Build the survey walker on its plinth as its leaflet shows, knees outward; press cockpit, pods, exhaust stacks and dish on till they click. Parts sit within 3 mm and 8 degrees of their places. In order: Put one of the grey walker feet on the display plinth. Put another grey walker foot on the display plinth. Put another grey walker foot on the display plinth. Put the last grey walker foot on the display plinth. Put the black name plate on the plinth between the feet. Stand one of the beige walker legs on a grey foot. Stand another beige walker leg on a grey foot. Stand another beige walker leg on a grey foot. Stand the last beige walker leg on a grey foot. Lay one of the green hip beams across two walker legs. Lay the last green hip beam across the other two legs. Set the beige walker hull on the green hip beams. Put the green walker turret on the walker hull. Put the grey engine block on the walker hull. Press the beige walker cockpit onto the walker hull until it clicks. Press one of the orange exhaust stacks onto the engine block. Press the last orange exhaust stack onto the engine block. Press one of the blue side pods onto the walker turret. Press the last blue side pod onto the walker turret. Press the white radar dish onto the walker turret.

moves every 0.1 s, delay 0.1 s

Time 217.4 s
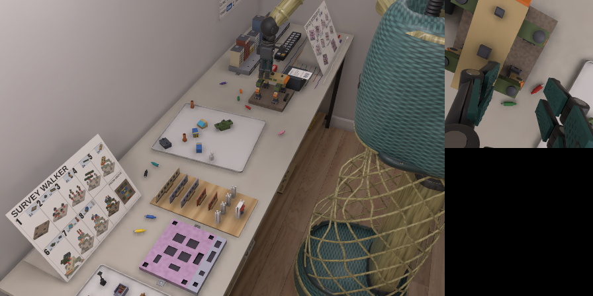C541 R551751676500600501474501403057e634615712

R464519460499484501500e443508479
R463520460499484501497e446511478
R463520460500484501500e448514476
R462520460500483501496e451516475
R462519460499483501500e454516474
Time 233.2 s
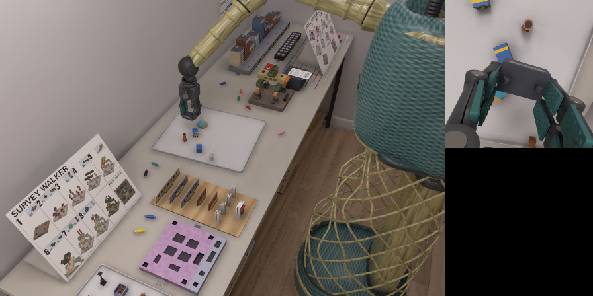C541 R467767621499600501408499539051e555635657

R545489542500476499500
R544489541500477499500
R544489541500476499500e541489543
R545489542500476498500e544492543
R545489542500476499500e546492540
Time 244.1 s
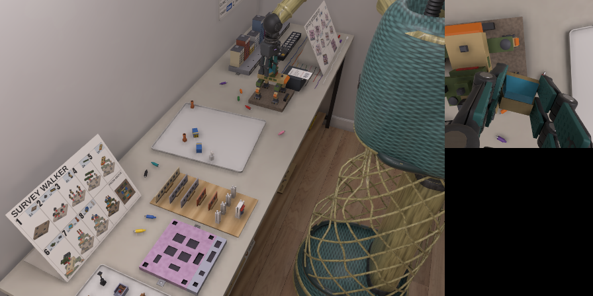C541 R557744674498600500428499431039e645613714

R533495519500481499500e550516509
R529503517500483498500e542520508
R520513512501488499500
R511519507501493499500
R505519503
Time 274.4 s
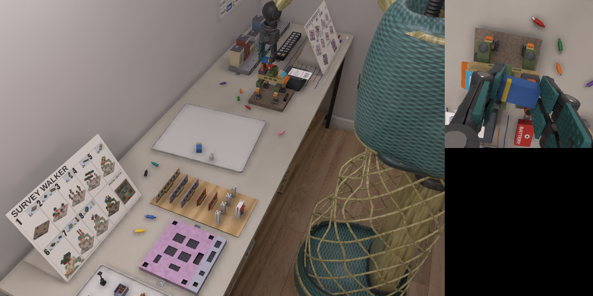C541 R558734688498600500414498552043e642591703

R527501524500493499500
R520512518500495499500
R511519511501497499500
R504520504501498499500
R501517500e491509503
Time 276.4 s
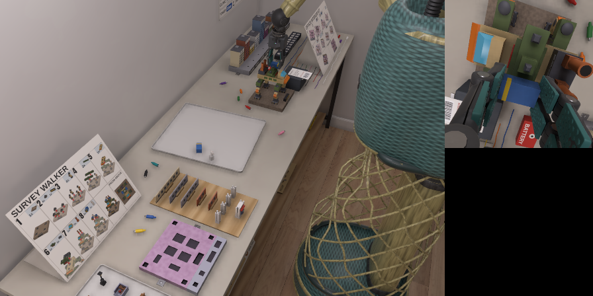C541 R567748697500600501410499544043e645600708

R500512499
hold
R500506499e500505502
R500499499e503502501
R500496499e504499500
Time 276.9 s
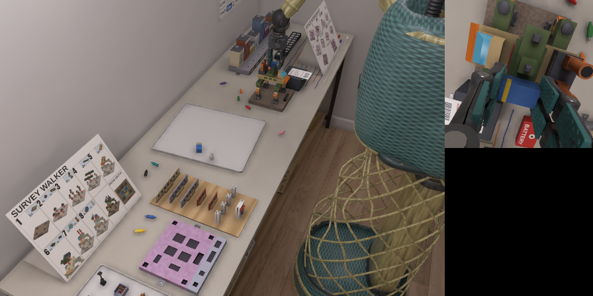C541 R567749696499600501410499544043e645600708

R500494499e504498500
R500494499e503498500
Re502499501
hold
hold
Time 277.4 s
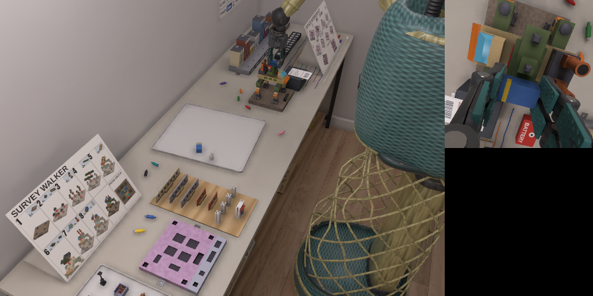C541 R567747696500600501410499544043e646599708

hold
hold
R500502499
R500505499500500500510
R500504500500500500509
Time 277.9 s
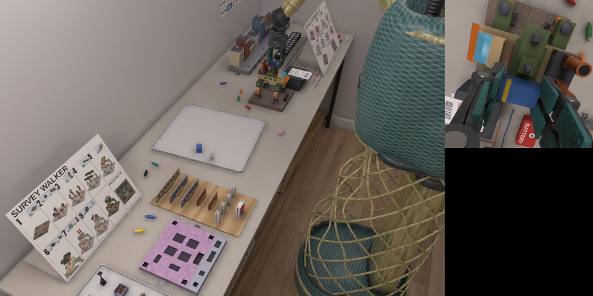C541 R567748696500600501410499544044e645600708

hold
hold
R500497499
R500487499
R499475498e514488496
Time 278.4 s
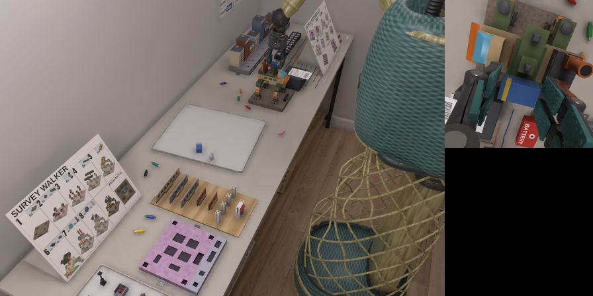C541 R567748697500600501410499544053e645600708

R494463491500502500500e513482493
R486460481500505500500e502479489
R474476467500509499500e474480484
R464498456500512499500e448487480
R460513453500513500500e437493478
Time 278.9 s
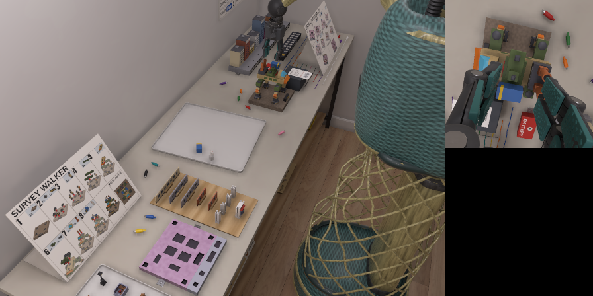C541 R559733686499600501415499553052e645591703

R462518455500513500500e435499476
R464520455500513500500e435503473
R463522453499512501500
R462523452499512501500
R460523452500513501500e439510464
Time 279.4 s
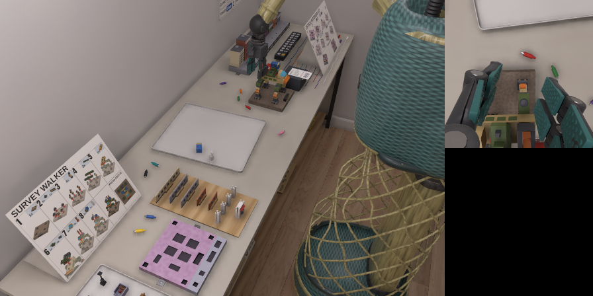C541 R538743662500600501430500571052e610590689

R461523452500513501500
R462522452499513501503
R463522454499513501503
R462523454500513501500e455519462
R461523453500513501500
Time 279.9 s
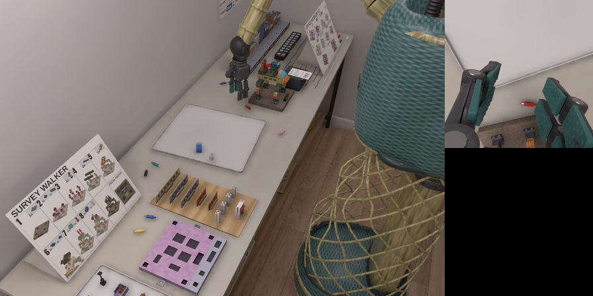C541 R517756636500600501450500586056e579597668

R462523453499513501500
R462522453499513501500
R462522453500513501500e467525459
R462523453500513501500e469529460
R462523453500513501500e472531461
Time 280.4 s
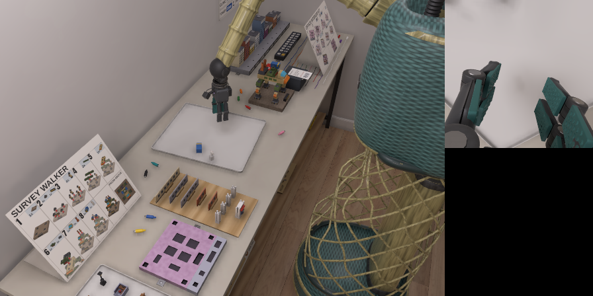C541 R496768611501600500473500596055e557610646

R462523454500513501500e474532459
R464522456500512501500
R469521462500510501500
R476521471500508501500
R485517483499505501500
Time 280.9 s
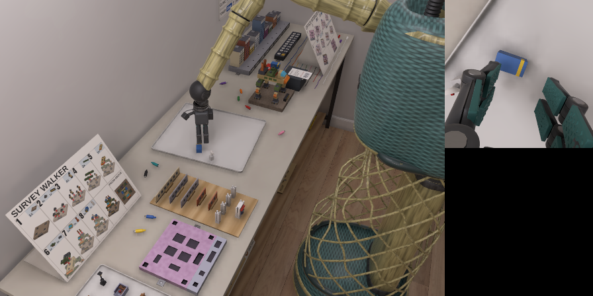C541 R477780588501600500494500600056e544627626

R493512493
R499506499500501501500
R500502499
R500500500500500501500
R500500501
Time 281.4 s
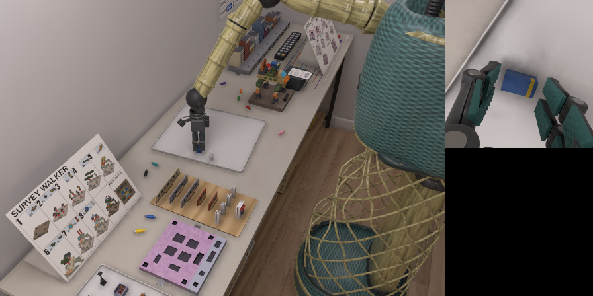C541 R474784585500600500498500600055e541633621

R500501501
R500506500
R500512499
R500514499
R500511499500500500460
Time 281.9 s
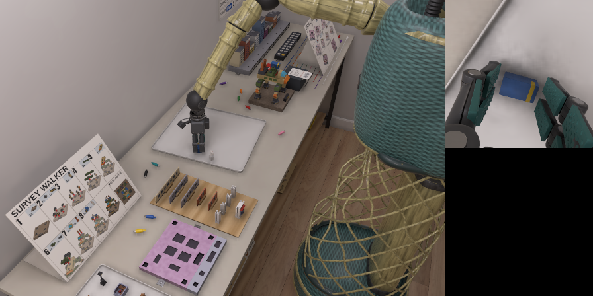C541 R474788585500600500498500600055e541635620

R500506500500500500460
R500501500500500500460
R500500500500500500490
R501498500500500500490
R504490504500502501490e503488505
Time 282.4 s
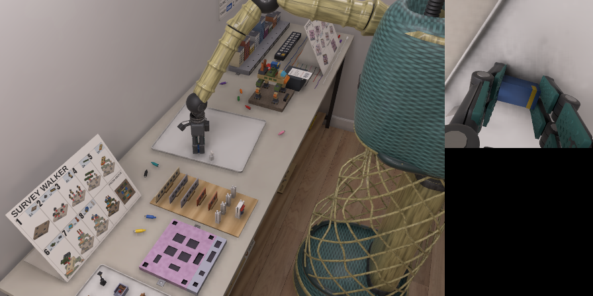C541 R474790585500600500498500600043e540638620

R509480511500506501500e506477510
R520473523500514500500e510465514
R531471535500521499500
R536472542500525499500
R538473543500526499500
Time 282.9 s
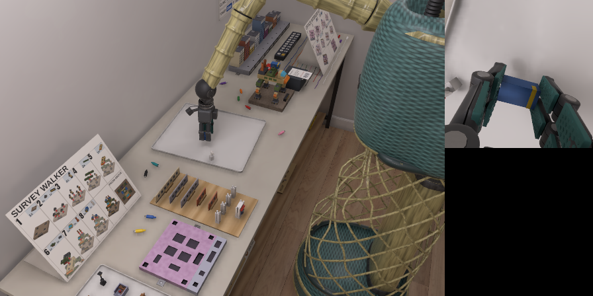C541 R485778597499600500522500598043e545623625

R538474544500526499500
R538474544500526499500e521462518
R539474544500527499500e523464519
R539474544500527499500e524465517
R538474544500526499500e525467517
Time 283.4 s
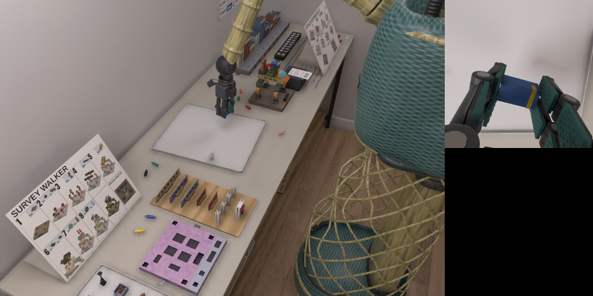C541 R505764621499600500566501575043e556600633

R538474544500526499500e527468518
R538475544500527499500e528470518
R539474544500527499500e529471518
R539474543501526499500e531472518
R538474543501526499500e532474518
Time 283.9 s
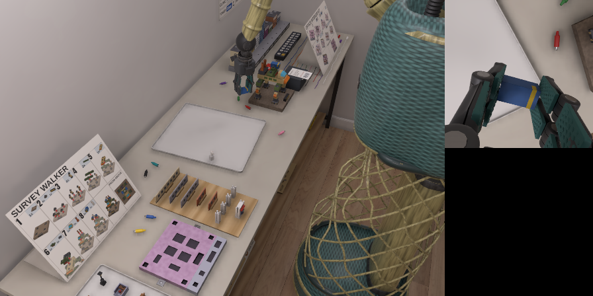C541 R529749647499600500595501530043e575580645

R538475543500526499500
R538474544500526499500
R538476545500527499500
R538479544501527499500
R538489544501527499500
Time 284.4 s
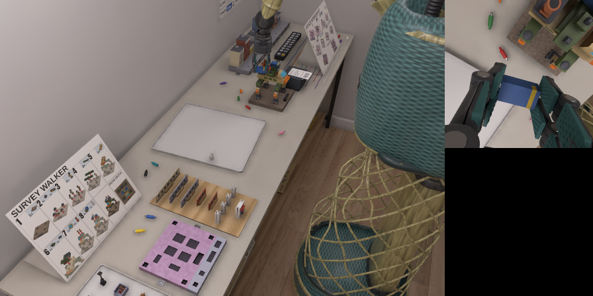C541 R547737668499600500599501485043e591569653

R536502541500525500500
R523518527500516500500
R510527512501506499500e488520512
R501523503e485517505
R499512499501500500500
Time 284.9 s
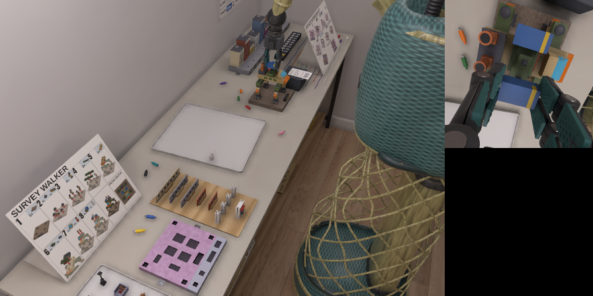C541 R560743683500600500590500456043e597571662

R501504498
hold
hold
hold
hold
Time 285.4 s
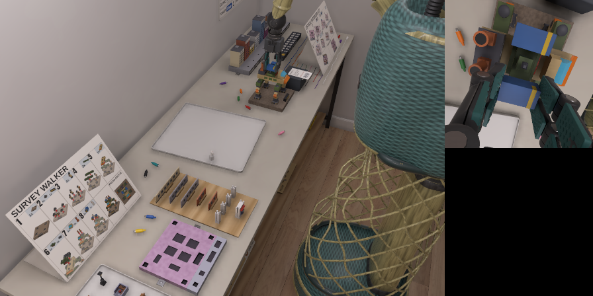C541 R561745683500600501590500456043e595574663

R499499498
R500500499500501500500
R499502500
R499504501500501499500
R499505500
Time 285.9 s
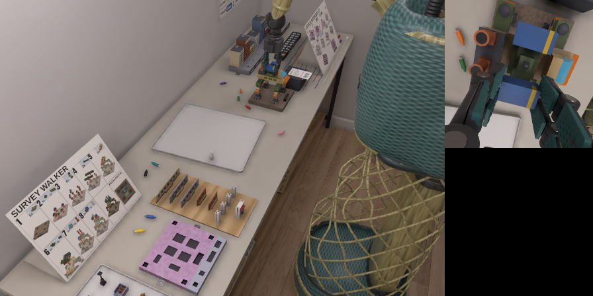C541 R560746683500600500589500455043e594574663

R500506499
R500508499
R500510500
R500512500
R500512500
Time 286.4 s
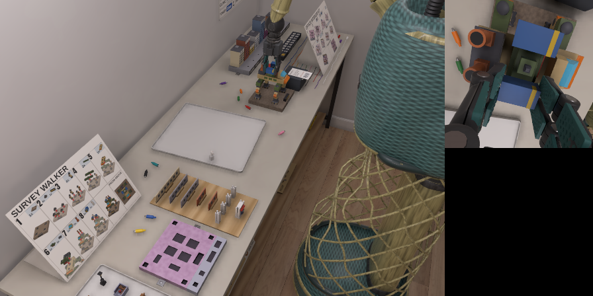C541 R560749683501600501589500455043e591577664

hold
R501508501500500500500
R501502501
R501497501
R500495501
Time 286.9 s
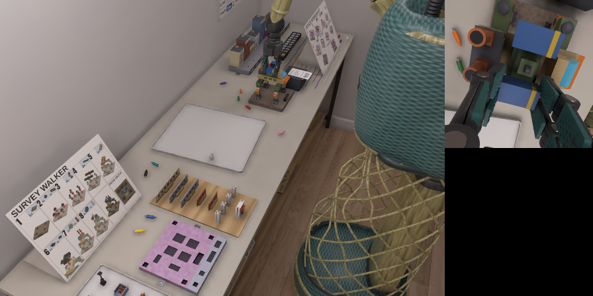C541 R560749683500600501589500455043e591577663

R500494500
hold
hold
hold
R500503500
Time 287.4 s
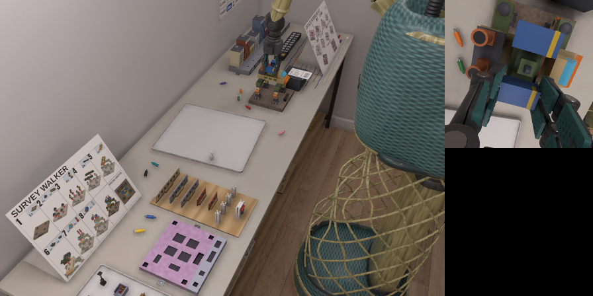C541 R560748683500600501589500455043e592576663

R500505499500500500510
R500504499500500500509
R500501500
hold
R500498500
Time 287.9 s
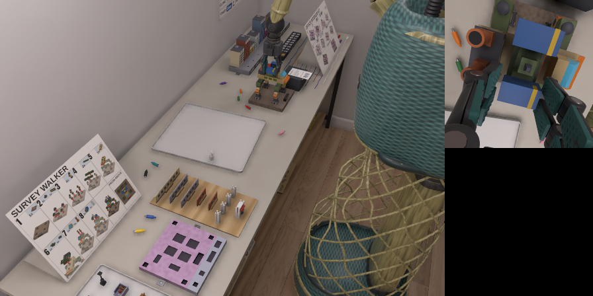C541 R560750683501600501589500455052e591577663

R500487499
R499475498
R495463490500497500500
R488459480500494500496e516470478
R478475465500491500500e499482474
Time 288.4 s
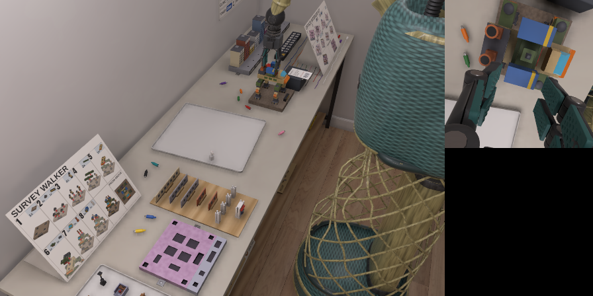C541 R558737680500600501591500458052e596570659

R470497454500488499493e479498473
R466513449500486499500e468509473
R465519449500486500497
R467521450499486500500
R469521450499486500497
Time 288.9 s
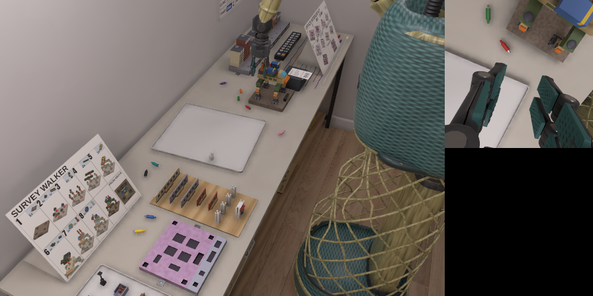C541 R541739655501600501598499480042e585568644

R469522450499486501500
R467522450499486501497
R467522450500486501500e472522473
R467521449500486501497e473523472
R468521450499487501500e475523471
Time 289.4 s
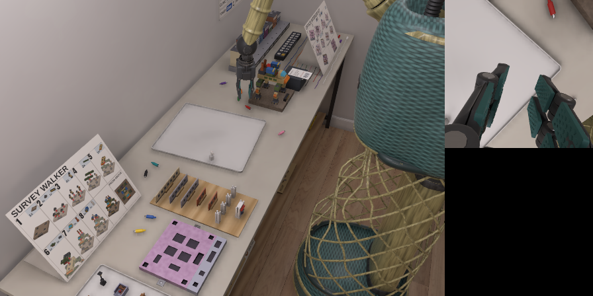C541 R524751628501600501600499507034e567579628

R468521451499486500497e476525471
R468522451499486500500e477526472
R468521451499487501497e479527472
R468521450500486501500e481527473
R468521450500486501497e482529474
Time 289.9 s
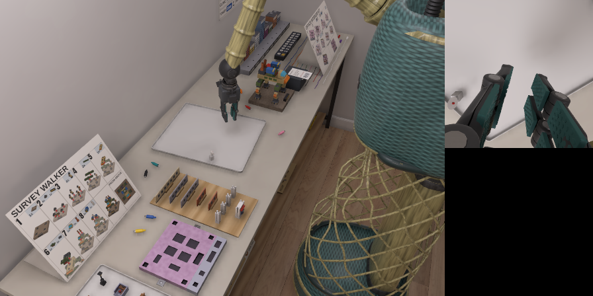C541 R506763601501600500595499532027e554593611

R468521451499487501500
R469521454499487501500
R473518460500488501500
R479515467500491501500
R486512477500494501500
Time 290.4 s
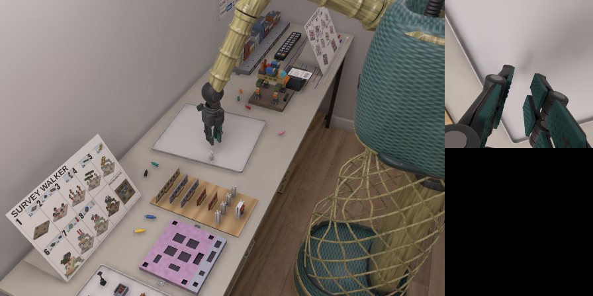C541 R489774575501600500584499555024e544612596

R492509488500497501497
R497504496
R500501500
hold
hold
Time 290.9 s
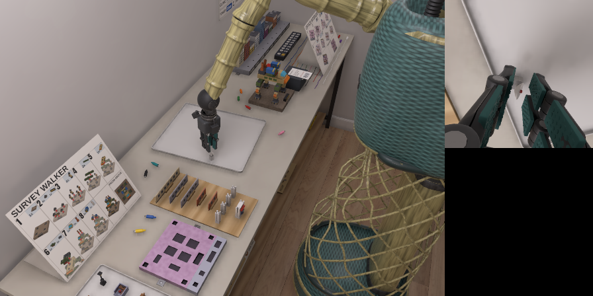C541 R487777572500600500582500557021e543615593

hold
hold
R500508500499499500500
R500515500
R500520500
R499521500
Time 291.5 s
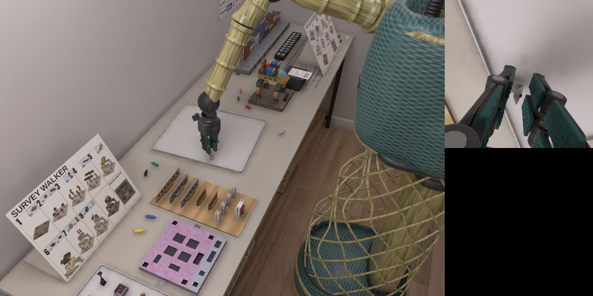C541 R487781572500600499582500558021e542618594

R500518500
R501513500501500500479e497511500
Re498507501
R500502500
hold
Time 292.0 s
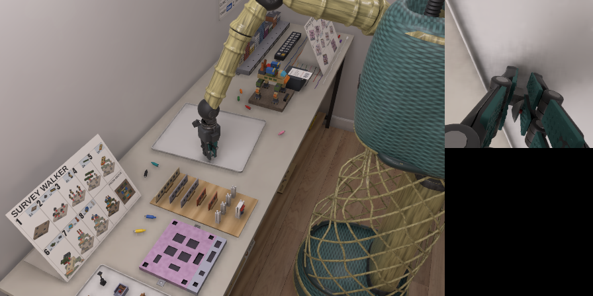C541 R487788572500600500582500558015e540625594

R501499500
R503491504500501500500
R507482511500503500500
R516476525500507500500
R524476538499510500500
R528477545499511500500
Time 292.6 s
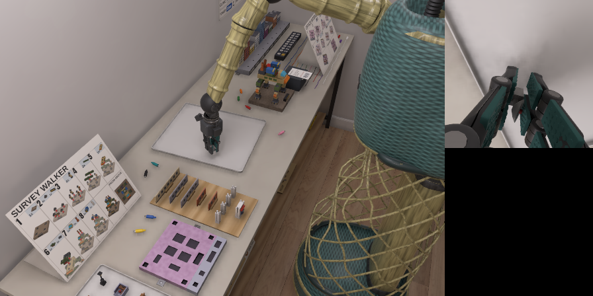C541 R490782578500600501585500553015e542617596

R530480547500512499500
R530480546500512499500
R530480546500512499500
R531480548501512499500
R531480548501512499500e518475531
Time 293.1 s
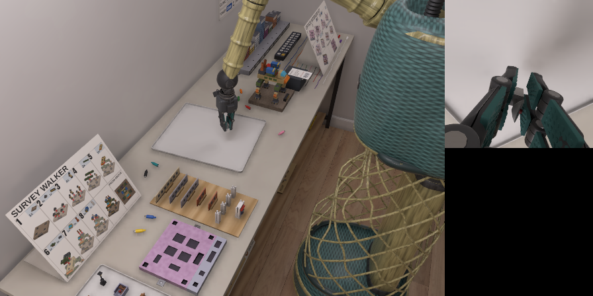C541 R506770603499600500594501533015e550601611

R530480548500512499500e520476534
R530480547500512500500e522477533
R531480547500512500500
R531480547500512499500
R530480547500512499500
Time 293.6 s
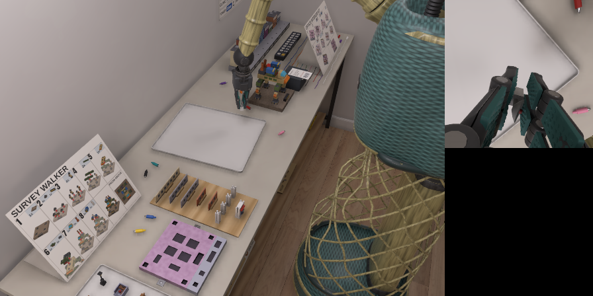C541 R523759629499600500599501511015e562587629

R530480547501512499500
R530480547501512499500
R530480547501512500500
R530480547500512500500
R530480547500512499500e535484531
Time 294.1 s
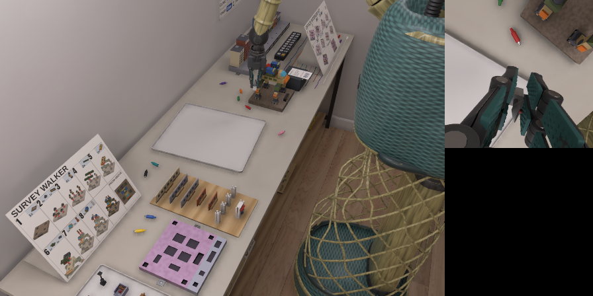C541 R542747657499600500599501486015e582575649

R530480547500512499500e535485528
R530481547501512499500e535486524
R530482547501513500500e534489522
R529486545501512500500e531492520
R523496536501509499500
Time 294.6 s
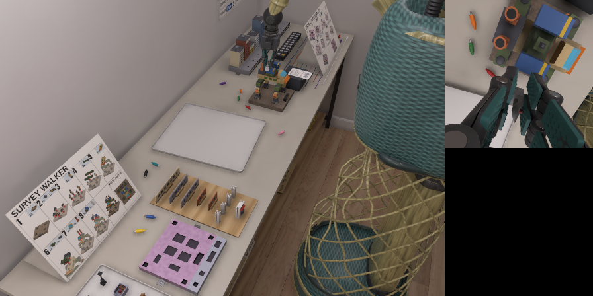C541 R557738681499600500594501465015e598569661

R515506525500506499500
R507510513500504499500
R502508505
R500504500501500500500
hold
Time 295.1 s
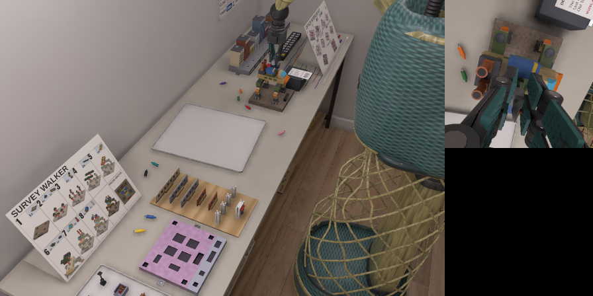C541 R565740693500600500589499455015e604571668

hold
hold
hold
hold
hold
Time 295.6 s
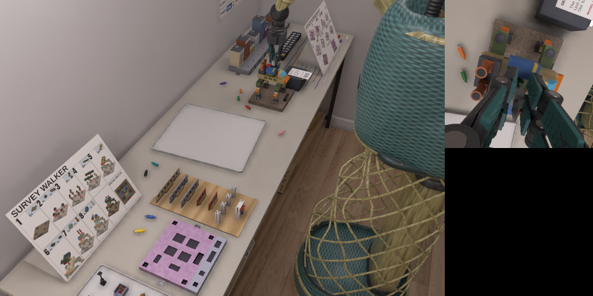C541 R565740693500600500589500455015e603571668

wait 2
R500501499501500501500
R500503499501500502500
R501505499
R501506500
R500508500
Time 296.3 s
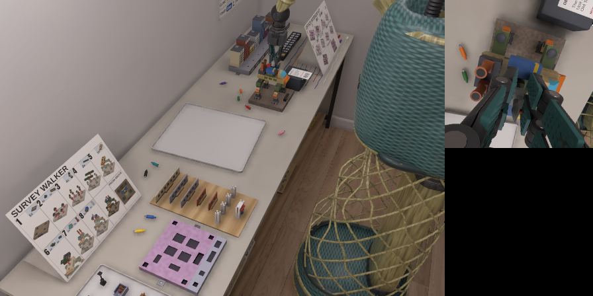C541 R565741692498600501589502455015e603572668

R500510500
R500511499
R500513499
R500513499
R500512500
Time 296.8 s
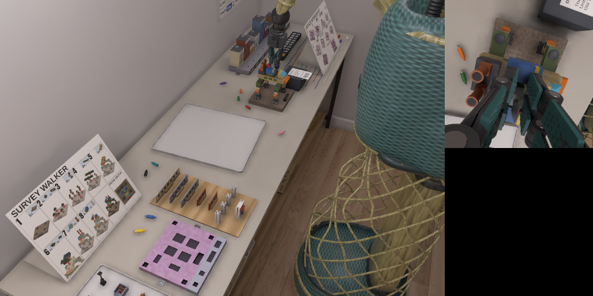C541 R565744693498600501589503455015e601574670

R500507499
R500501499
R500498499
R500496499
R500495500
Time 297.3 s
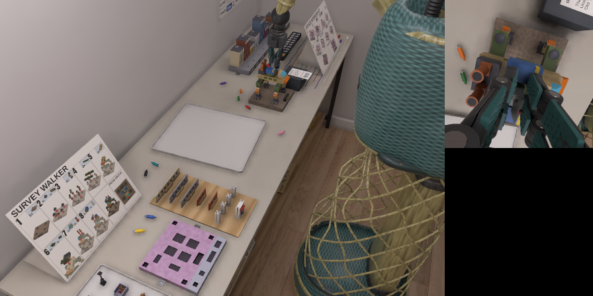C541 R565744693498600501589502455015e601574669

hold
hold
R500500499
hold
hold
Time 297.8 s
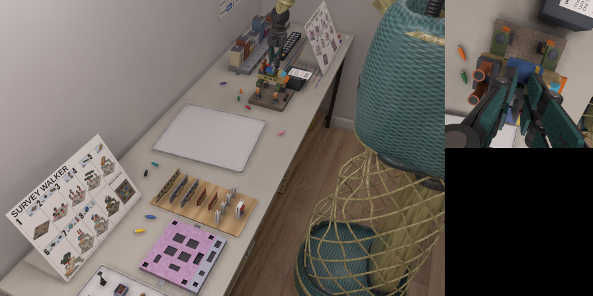C541 R565743693498600501589502455015e602573669

R501499499
hold
hold
hold
R500501499
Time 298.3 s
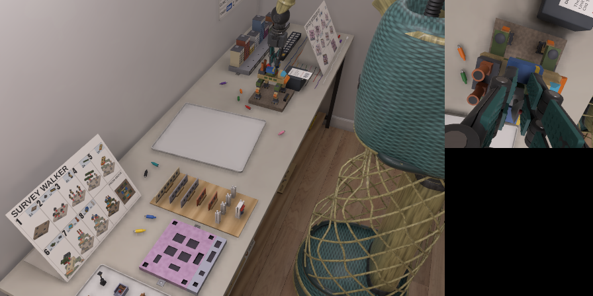C541 R565743693498600501589502455015e602573669

R500504499500500500510
R500503499500500500508
hold
R500499500
R501498500
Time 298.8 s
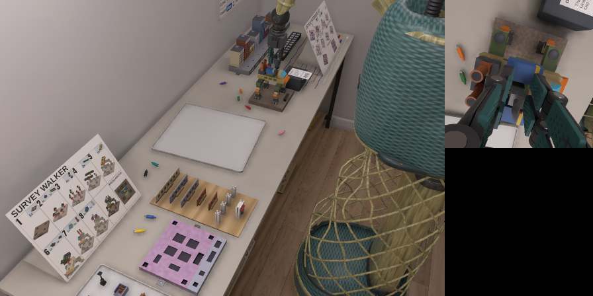C541 R565744692498600501589502455023e601574669

R500488500
R500477499
R500468498e519478491
R501464498500500500520e523476490
R505463495e524474486
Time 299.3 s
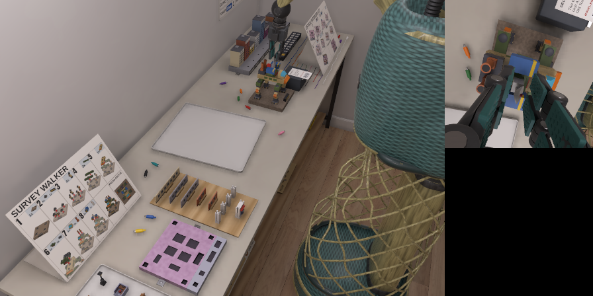C541 R565733692498600501589502455024e606567666

R510464490500500499540e525473482
R516465484500500499540e525472479
R521469479500500500540
R519475480500500500533
R515483485
